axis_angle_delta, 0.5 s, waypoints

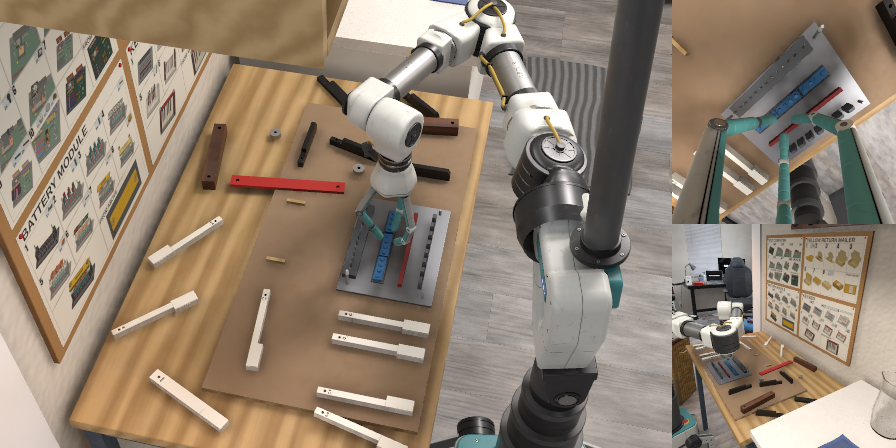R 310 -276 89, 0 1 -100, -99 -12 0, 26, tips 0 -20 199, 17 10 199, -17 10 199. Base. Camera 367 888 1513, 3 -64 -77, -100 -3 -1

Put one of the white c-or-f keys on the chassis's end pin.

position: 2.3 17.2 -0.1; rotation: 0.00 -0.01 1.00 37.4; gripper: 2.8; thumb: 0.0 -0.1 0.1; index: 0.1 0.1 0.0; middle: -0.1 0.1 0.1
base: 0.0 0.0 0.0
